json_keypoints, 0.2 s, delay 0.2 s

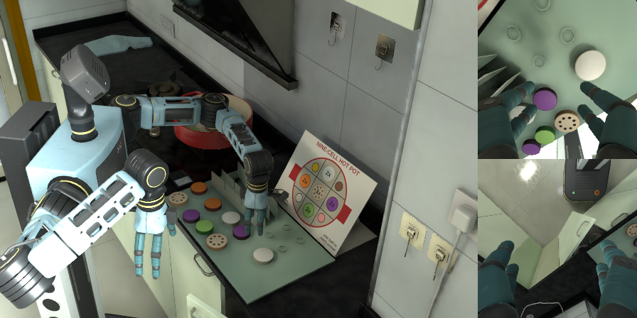R 329 -292 338, 0 0 -100, 0 100 0, 112, tips 19 -66 131, 19 66 131, -19 66 131, -19 -66 131. L 493 112 90, -1 0 -100, 1 -100 0, 59, tips 19 38 131, 19 -38 131, -19 -37 131, -19 38 131. Base. Camera 665 -1137 1213, -14 80 -58, 98 17 0
{"right": {"points": [328.7, -292.3, 458.2, 328.8, -358.0, 338.1, 328.7, -226.3, 338.3], "thumb": [18.6, -65.9, 131.1], "index": [18.6, 65.7, 131.2], "middle": [-18.6, 65.7, 131.2], "ring": [-18.6, -65.7, 131.2]}, "left": {"points": [494.5, 111.9, 210.4, 493.4, 72.7, 90.2, 492.6, 151.9, 90.5], "thumb": [18.6, 37.8, 130.9], "index": [18.6, -37.6, 130.7], "middle": [-18.6, -37.4, 131.1], "ring": [-18.6, 37.8, 131.0]}, "base": [0.0, 0.0, 0.000]}

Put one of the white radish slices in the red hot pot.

{"right": {"points": [328.8, -293.3, 458.0, 328.8, -358.9, 337.8, 328.7, -227.2, 338.1], "thumb": [18.6, -65.8, 131.2]}, "left": {"points": [525.9, 50.4, 173.2, 523.6, 10.7, 53.3, 528.7, 89.9, 53.2], "thumb": [18.6, 38.0, 130.9], "index": [18.6, -37.9, 130.7], "middle": [-18.6, -37.8, 131.1], "ring": [-18.6, 38.2, 131.0]}, "base": [0.1, 0.1, 0.000]}
